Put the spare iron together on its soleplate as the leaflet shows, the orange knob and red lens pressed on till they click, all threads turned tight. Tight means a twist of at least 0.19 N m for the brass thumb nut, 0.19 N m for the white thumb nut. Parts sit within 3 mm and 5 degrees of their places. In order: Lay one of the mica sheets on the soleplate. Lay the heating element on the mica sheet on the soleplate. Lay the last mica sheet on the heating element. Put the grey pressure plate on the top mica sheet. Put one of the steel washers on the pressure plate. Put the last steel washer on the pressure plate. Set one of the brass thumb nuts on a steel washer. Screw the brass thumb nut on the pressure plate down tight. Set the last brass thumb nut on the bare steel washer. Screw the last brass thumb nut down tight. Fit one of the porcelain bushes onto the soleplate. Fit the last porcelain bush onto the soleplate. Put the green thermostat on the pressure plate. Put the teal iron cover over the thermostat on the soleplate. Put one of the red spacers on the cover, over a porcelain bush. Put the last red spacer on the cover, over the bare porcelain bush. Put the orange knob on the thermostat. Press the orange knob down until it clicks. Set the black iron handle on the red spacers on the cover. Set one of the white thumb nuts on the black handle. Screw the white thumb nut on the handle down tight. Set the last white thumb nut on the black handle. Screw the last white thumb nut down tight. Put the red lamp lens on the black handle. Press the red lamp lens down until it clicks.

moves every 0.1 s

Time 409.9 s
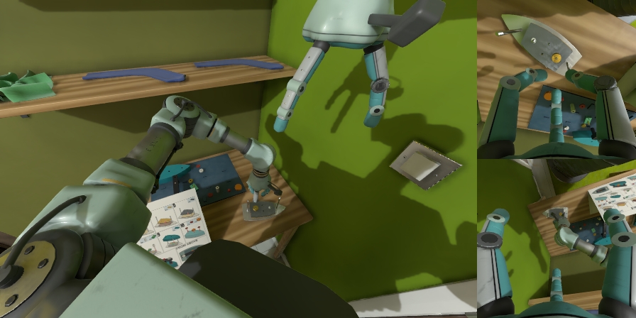C544 R532532312500600500409500542142t500418647i571541647m429541647e557471245 L520649346500600500470500405033t500525647i521487647m479487647e459557346

L462492517500504500500
L446504525500505500500
L438511529500505500500
L436515530500506500500
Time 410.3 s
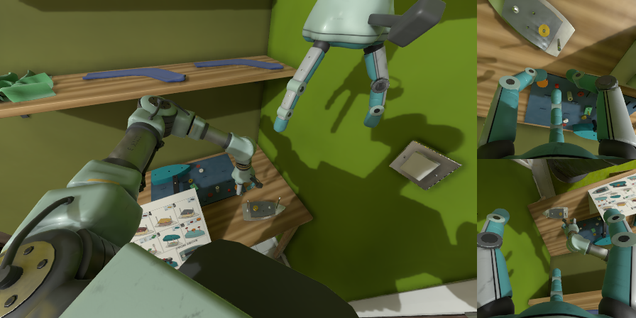C544 R532532312500600500409500542142t500418647i571541647m429541647e558471245 L502649355500600500465500406035t500525646i522487647m479487647e444556346

L436515531500506501500
L436515531501506501500
L437515530501506501500
L436515530501506500500
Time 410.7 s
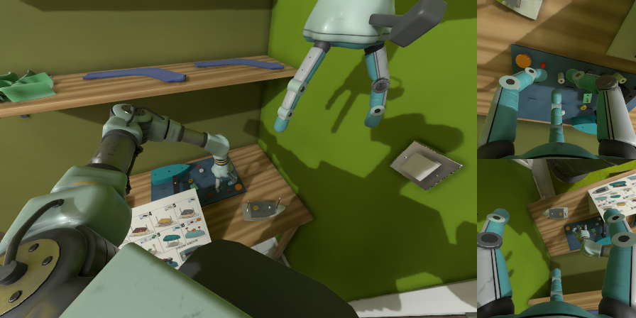C544 R532532312500600500409500542142t500418647i571541647m429541647e558471245 L480655366500600500458500409035t500525646i522487647m479487647e426560342

L436515530500506500500
L436515531500505500500
L436515531500506500500
L436515530501506500500e480510490
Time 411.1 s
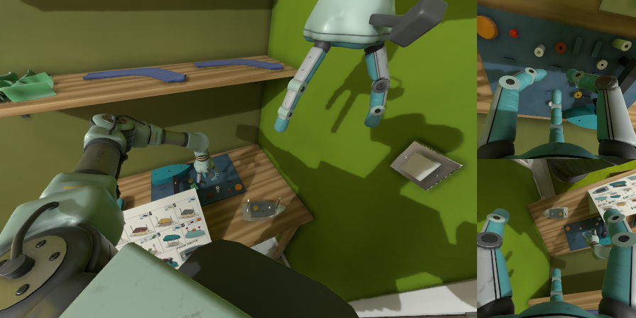C544 R533532312500600500409500542142t500418647i571541647m429541647e558471245 L457660378500600499452500412035t500525646i522487647m479487647e414565337

L437514530501506500500e485508491
L441513528501505501500
L447512526501505501500
L458510520501504500500
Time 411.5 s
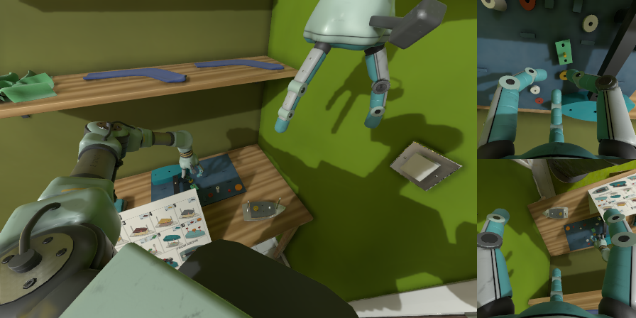C544 R533532312500600500409500542142t500418647i571541647m429541647e558471245 L437665388500600500447500415035t500525646i522487647m479487647e410568334

L470507513500503500500
L484503507
L494501502
hold
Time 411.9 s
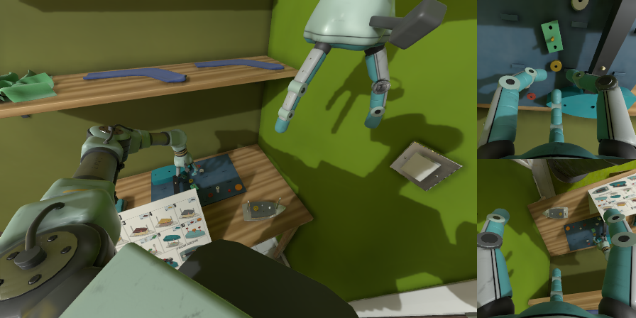C544 R533532312500600500409500542142t500418647i571541647m429541647e559471245 L431666390500600499445500416035t500525646i522487647m479487647e410571334

hold
hold
hold
L500511498
L501522498501500500500
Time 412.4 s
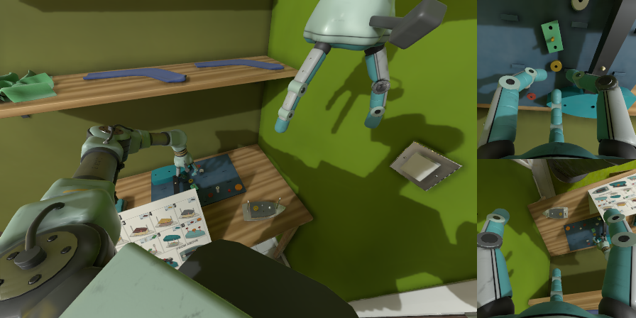C544 R533532312500600500409500542142t500418647i571541647m429541647e558471245 L431667391500600500445500416035t500525646i522487647m479487647e410572334

L501532497
L502534498
L501530498
L502523498
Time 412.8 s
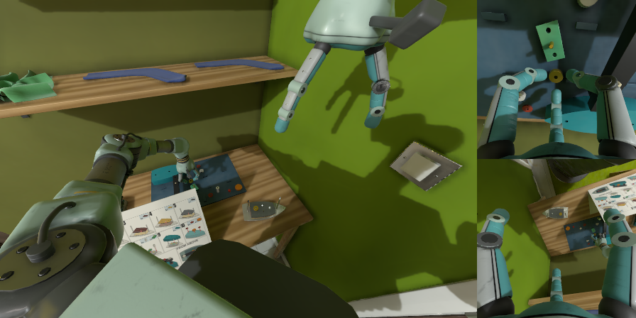C544 R533532312500600500409500542142t500418647i571541647m429541647e558471245 L431678390500600500445500417035t500525646i522487647m479487647e415579334

L501512498
L501505498
hold
hold
Lt500496500i496502500m504503500
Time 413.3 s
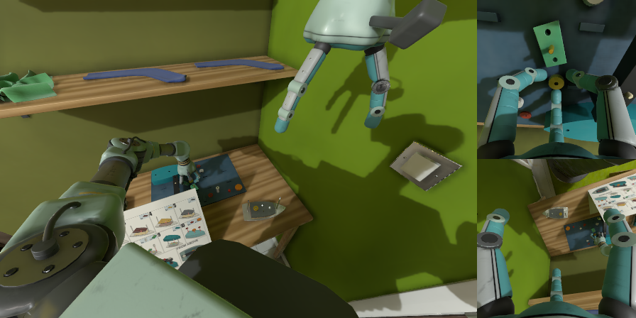C544 R533532312500600500409500542142t500418647i571541647m429541647e558471245 L432681390500600500445500417035t500525646i522487647m479487647e416582334

Lt500495500i495503500m505503500
Lt500495500m505503500
Lt500495500i495503500m505503499
Lt500495500i495503500m505503499
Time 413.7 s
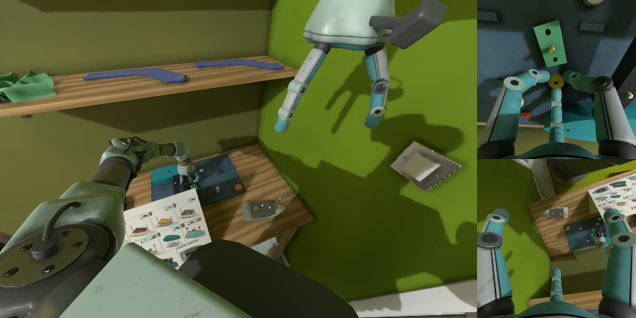C544 R533532312500600500409500542142t500418647i571541647m429541647e558471245 L432681390500600500445500417023t500520647i517490647m483490647e416582334

Lt500495500i498501500m501501500
Lt500498499i496502498m505503498
Lt500495497i492505495m509505495
Lt500492495i488508493m513508493
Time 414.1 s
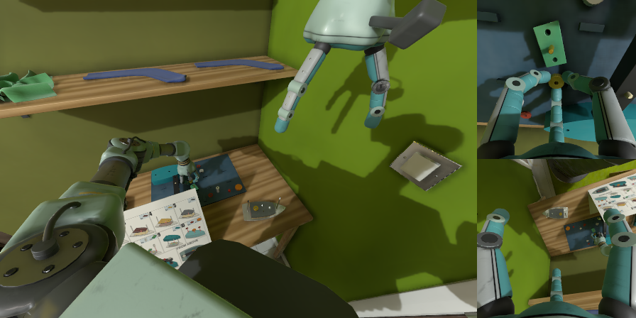C544 R533532312500600500409500542142t500418647i571541647m429541647e558471245 L431681390500600500445500416021t500518647i516491647m484491647e416582334

L500499499i489507494m512507494
L500496499m511506494
L500492499i490506495
L501487498
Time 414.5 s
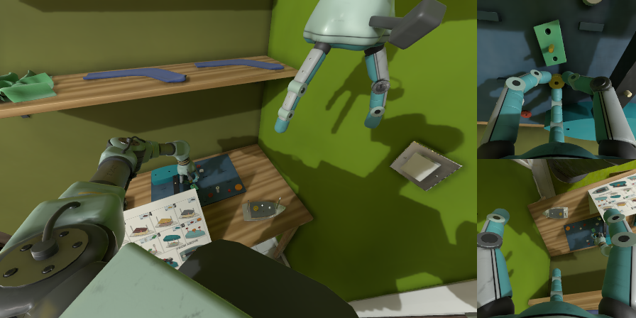C544 R533532312500600500409500542142t500418647i571541647m429541647e558471245 L431680390500600500445500417019t500518646i515491646m485492646e416581334

L500482498
L501479498
L500478499
L501480499e495484502
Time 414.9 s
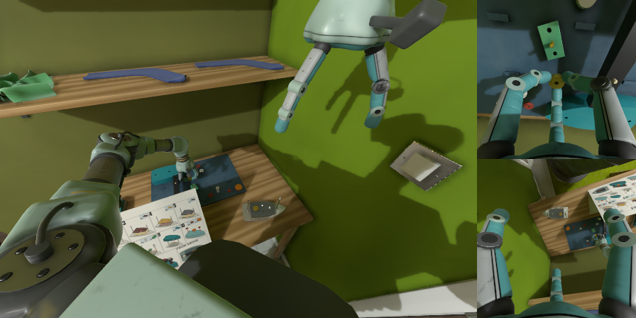C544 R533532312500600500409500542142t500418647i571541647m429541647e558471245 L431673390500600501445501417019t500518646i515491646m485492646e412576334

L500486499
hold
hold
L501500498
hold
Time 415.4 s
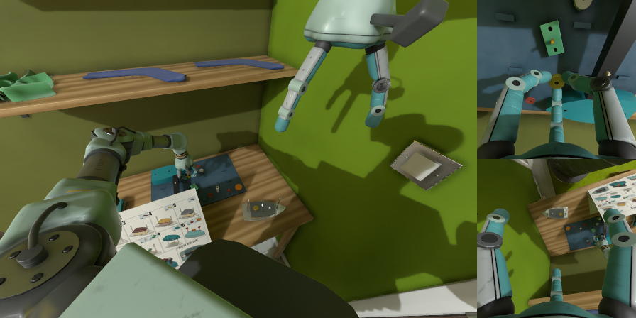C544 R533532312500600500409500542142t500418647i571541647m429541647e558471245 L431670390500600500445500416019t500518646i515491646m485492646e411573334

L501498498
L501488498
L505477497500502500500
L522473490500506500500
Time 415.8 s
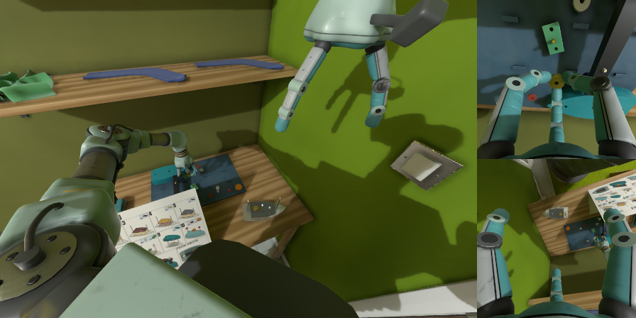C544 R533532312500600500409500542142t500418647i571541647m429541647e558471245 L432665390500600500444500417019t500518646i515491646m485492646e410571333

L543476481500510500500
L560482474500514500500
L569486472500515500500
L571488471500516501500e527490515
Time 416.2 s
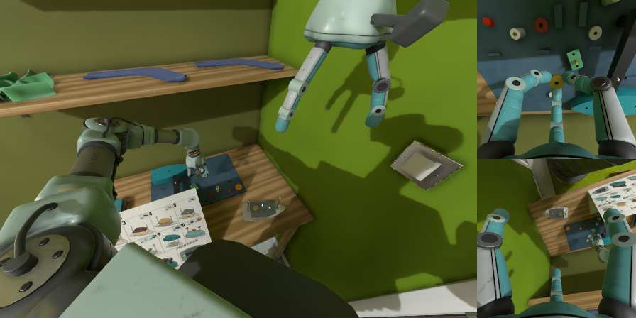C544 R533532312500600500409500542142t500418647i571541647m429541647e558471245 L452659382500600501432500427019t500518646i515491646m485492646e411566335

L572489471500516501500e532490516
L572488470500517500500e535490516
L571489470499517500500
L570488470499517500500
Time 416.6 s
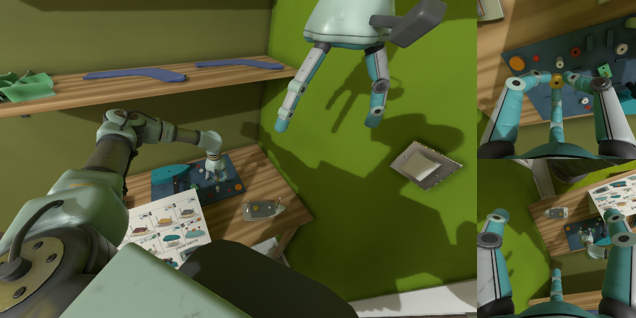C544 R533532312500600500409500542142t500418647i571541647m429541647e558471245 L477655372499600500418500442019t500518646i515491646m485492646e422563340

L571488470500516500500
L571488470500516499500
L572489470500516499500
L571489470500517500500
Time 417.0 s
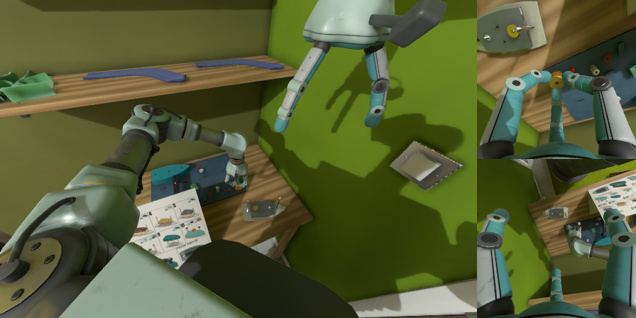C544 R532532312500600500409500542142t500418647i571541647m429541647e558471245 L501651362500600500409500459019t500518646i515491646m485492646e438562345

L572489470500517500500
L571488470500517500500
L570489471500516499500e565495498
L566494473500515499500m511505495
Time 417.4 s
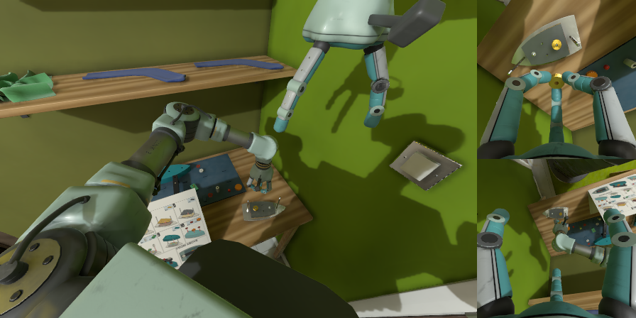C544 R532532312500600500409500542142t500418647i571541647m429541647e557471245 L526647353500600500402500479019t500518646i515491646m485492646e459561346

L558501475500513500500
L538513483500509500500
L518520491
L504518497
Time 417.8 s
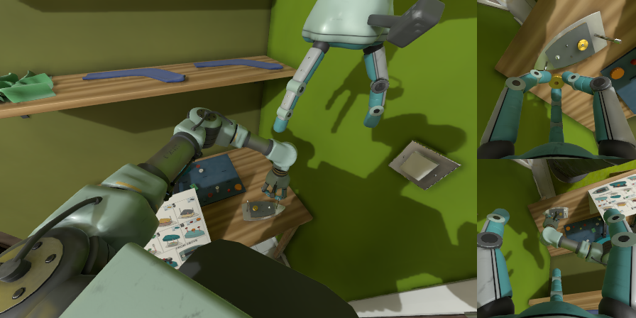C544 R532532312500600500409500542142t500418647i571541647m429541647e557471246 L538651348500600500401500489019t500518646i515491646m485491646e474564343

L499510499
hold
hold
hold
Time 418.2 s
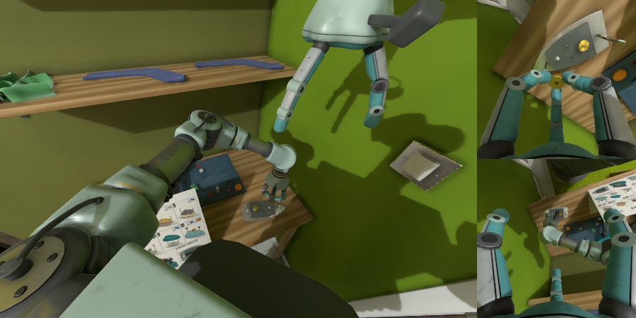C544 R532532312500600500409500542142t500418647i571541647m429541647e557471245 L538652347500600500401500489019t500518646i515491646m485491646e474565343

L499508499
L498517500
L498528500
L499534500
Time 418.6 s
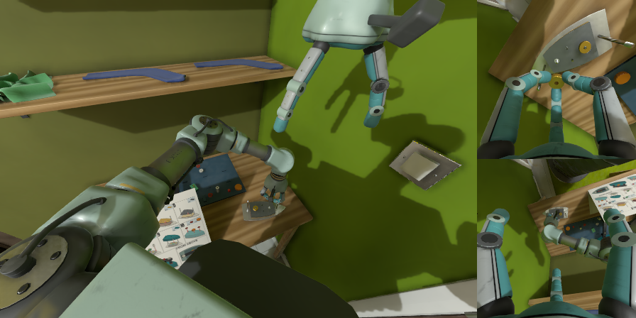C544 R532532312500600500409500542142t500418647i571541647m429541647e557471246 L538658348500600500401500488019t500518646i515491646m485491646e474569342

L499537498
L500536499
L500530498
L500522499
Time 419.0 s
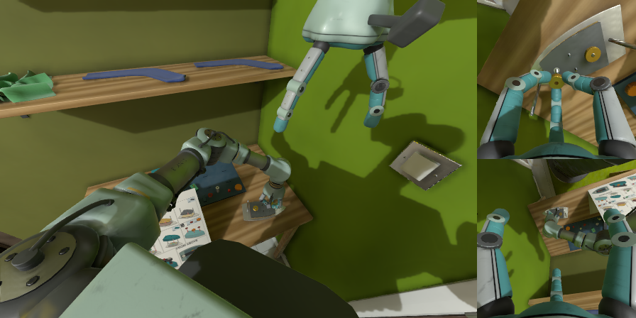C544 R532532312500600500409500542142t500418647i571541647m429541647e557471245 L538670348500600500401500488019t500518646i515491646m485491646e476578340

L500513499
hold
hold
hold
L499503498
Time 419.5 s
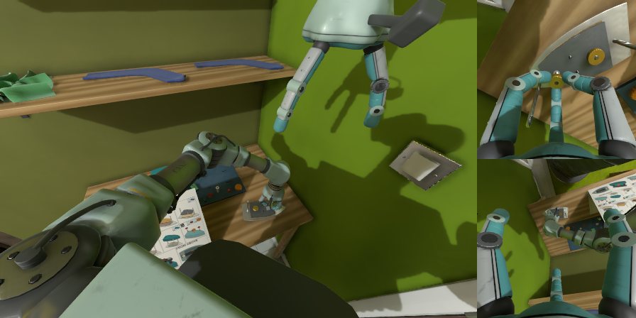C544 R532532312500600500409500542142t500418647i571541647m429541647e557471245 L538672348500600500401500489019t500518646i515491646m485491646e477580339

L499506499
L499508499
L500507499
hold
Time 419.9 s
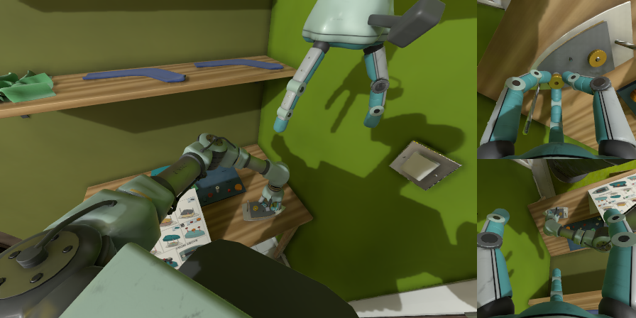C544 R532532312500600500409500542142t500418647i571541647m429541647e557471245 L538674348500600500401500488019t500518646i515491646m485491646e477582339

L500503498
hold
hold
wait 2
Lm510507495
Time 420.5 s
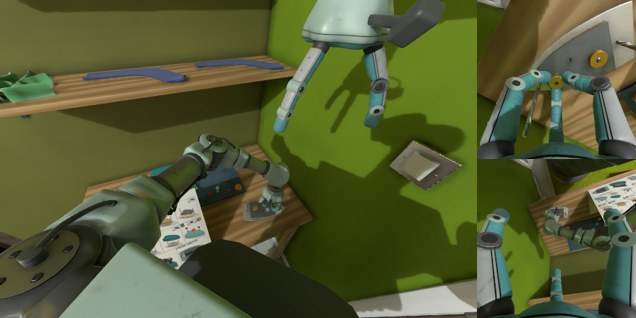C544 R532532312500600500409500542142t500418647i571541647m429541647e557471245 L538675348500600500401500488019t500518646i515491646m485491646e477582338

L500502498
L500504498
L500505499
hold
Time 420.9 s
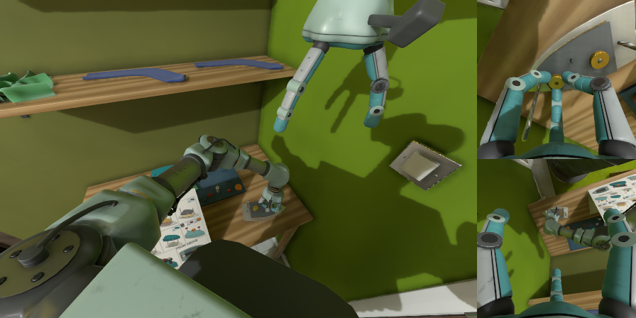C544 R532532312500600500409500542142t500418647i571541647m429541647e557471245 L538676348500600500401500489019t500518646i515491646m484492647e477583338

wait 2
Lm512505495
hold
L499500498500502500500
L500501498500505500500
L500501498500515500500
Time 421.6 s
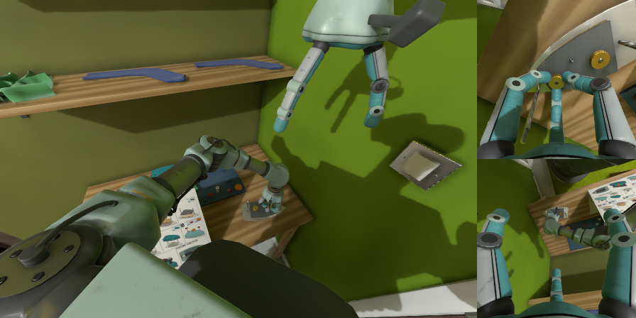C544 R532532312500600500409500542142t500418647i571541647m429541647e557471245 L538676348500600500400500491020t500518646i515491646m484491647e477583338

L500501499500530500500
L500501499500543500500
L500501499500550500500e500502499
L499501498501542500500
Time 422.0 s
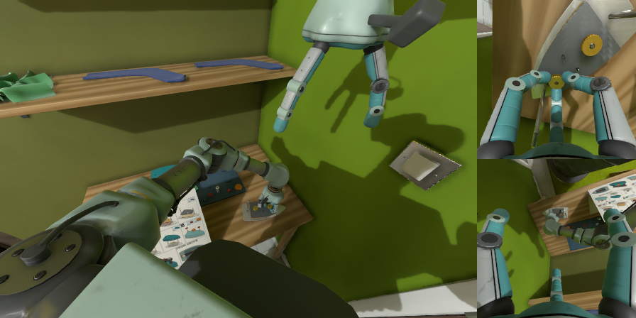C544 R532532312500600500409500542142t500418647i571541647m429541647e557471245 L538676348500600500406500533019t500518646i515491646m485491647e477585338

L499501498501526500500
hold
hold
hold
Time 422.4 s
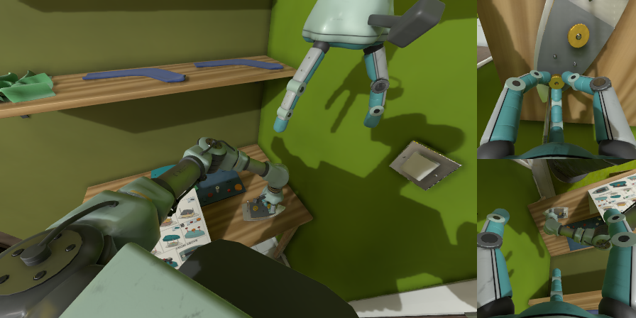C544 R532532312500600500409500542142t500418647i571541647m429541647e557471245 L538676348500600500416500554019t500518646i515491646m484491647e476585338

L500500499500497500500t500494498i493506497m509504496
L500499499500491500500t500498499i498502499m503501499
L500496499500471500500t500501500i501500500m499500500
L500493499500450500500t500502500i502499500m498499500
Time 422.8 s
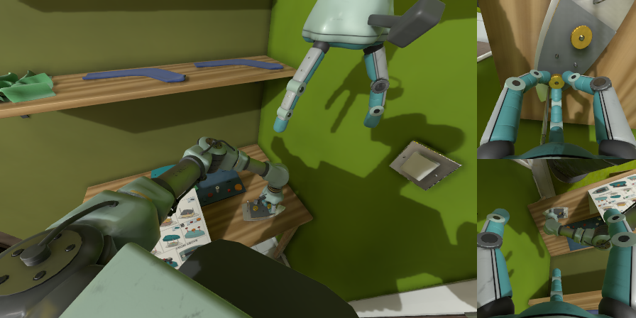C544 R532532312500600500409500542142t500418647i571541647m429541647e557471245 L538676348500600500410500544022t500519646i516491647m484490647e476584338

L500490499500435500500t500503500i502498500m497499500
L500490499500429500500e505483504
L500494499499428500500t500501500i502498500m497499500
L500499499499432500500t500501500i502499500
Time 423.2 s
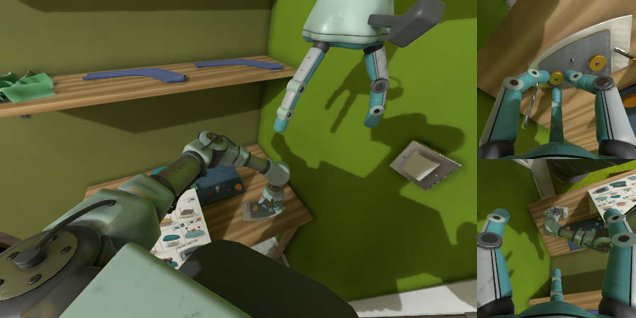C544 R532532312500600500409500542142t500418647i571541647m429541647e557471245 L538673348500600500406500466027t500522646i518489647m481489647e477579339

L500501499500452500500m499499499
L500501499500475500500
hold
Lt500501500
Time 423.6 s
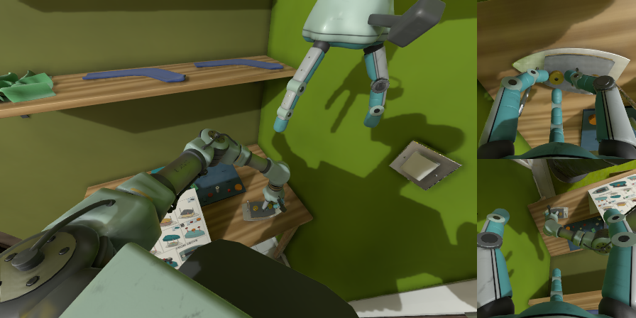C544 R532532312500600500409500542142t500418647i571541647m429541647e557471245 L538673348500600500429500430029t500522646i519488647m480489646e478578339

hold
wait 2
Lt500492500i494504500m507504500
hold
hold
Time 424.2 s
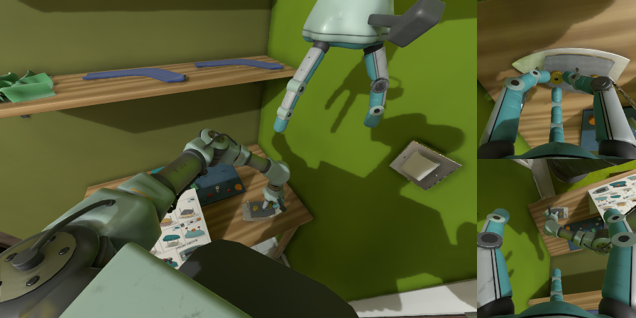C544 R532532312500600500409500542142t500418647i571541647m429541647e557471245 L538673348500600500429500430020t500517646i516491647m484491647e478578339

hold
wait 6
L500500498
L500503498
L500505498500504500500
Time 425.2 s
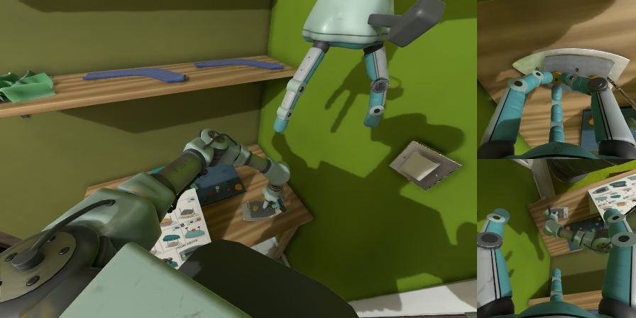C544 R532532312500600500409500542142t500418647i571541647m429541647e557471245 L538673348500600500429500430015t500515646i513492647m487493646e478578339

L500506499500525500500
L500503499500549500500
L500503498500567500500m501498501
L500502498500573500500m501495502e498507498
